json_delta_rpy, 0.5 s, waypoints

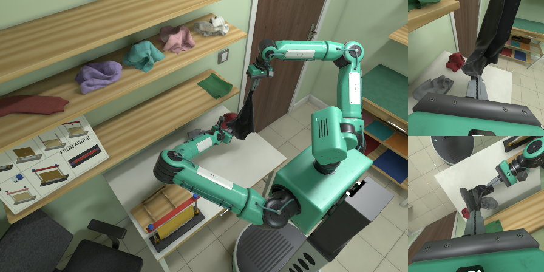R 553 -138 551, 7 16 -99, 27 95 17, 2. L 565 -9 305, 24 -80 -55, -97 -24 -7, 2. Base. Camera -85 673 1405, 50 -39 -77, -63 -78 -1

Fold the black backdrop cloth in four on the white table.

{"right": {"position": {"x": -9.0, "y": -21.1, "z": -37.0}, "rotation": {"roll": -1.9, "pitch": -0.5, "yaw": 20.3}, "grip": 0.00}, "left": {"position": {"x": -6.9, "y": 23.4, "z": 11.8}, "rotation": {"roll": 11.0, "pitch": 1.8, "yaw": -2.8}, "grip": 0.00}}
